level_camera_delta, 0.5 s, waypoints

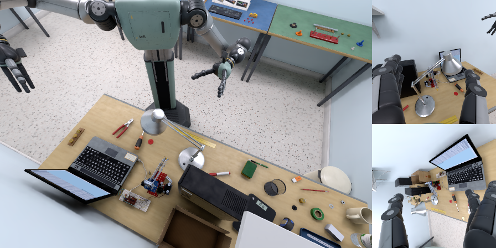R -609 513 442, 40 62 -67, -60 73 32, 126, tips 0 -76 145, 23 103 129, 0 74 147, -23 103 129. L 111 579 526, -67 7 -74, -73 14 67, 126, tips 0 76 145, 23 -74 147, 0 -74 147, -23 -74 147. Base. Camera 1073, 2 88 48, 100 -3 0

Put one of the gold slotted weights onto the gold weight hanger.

R463605427535554461500t500500500i500500500r500500500 L499500501500500500500 B500500500
